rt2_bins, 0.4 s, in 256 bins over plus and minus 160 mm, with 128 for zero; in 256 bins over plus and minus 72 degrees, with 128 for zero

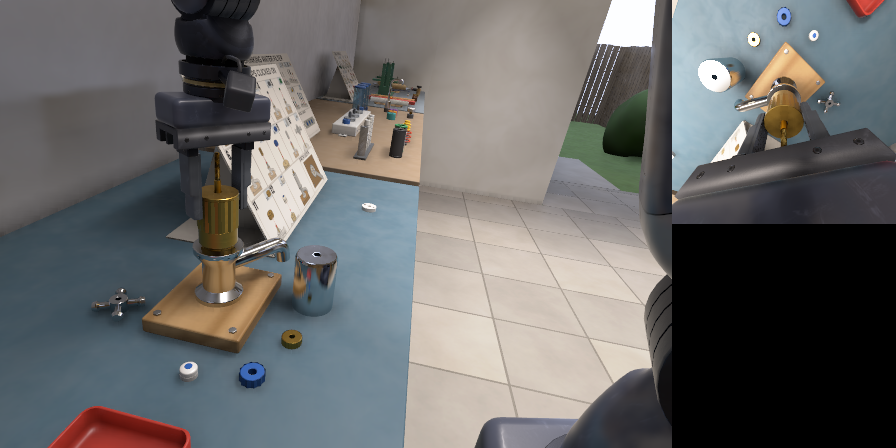R 445 -271 1007, 0 0 -100, 74 67 0, 48. Camera 353 172 1194, -10 -90 -42, -99 6 11

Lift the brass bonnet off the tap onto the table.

0 128 128 128 128 128 126 110
